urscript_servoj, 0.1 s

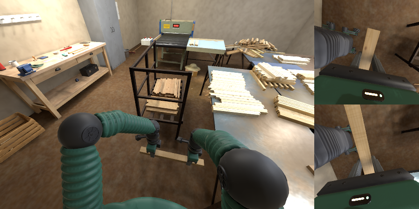R joints -29 25 -18 117 12 39 93, 432 -112 213, 0 0 -100, 100 -1 0, 36. L joints 20 30 40 117 -29 43 -53, 433 108 215, 0 0 -100, 100 0 0, 36. Torso joints 628. Base. Head 12 42. Camera 114 14 922, 73 16 -67, 21 -98 0
servoj([-0.5058, 0.4425, -0.3177, 2.0494, 0.2097, 0.6752, 1.6291]) # right
rq_move(173) # right
servoj([0.3546, 0.5277, 0.7015, 2.0395, -0.5004, 0.7473, -0.9178]) # left
rq_move(173) # left
set_torso([0.628])
set_base([0.000, 0.000, 0.0000])
set_head([0.2098, 0.7315])

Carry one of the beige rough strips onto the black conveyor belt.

servoj([-0.5111, 0.4428, -0.3187, 2.0476, 0.2067, 0.6771, 1.6348]) # right
rq_move(255) # right
servoj([0.3557, 0.5282, 0.7004, 2.0384, -0.4992, 0.7482, -0.9165]) # left
rq_move(196) # left
set_base([0.023, 0.034, 0.0080])
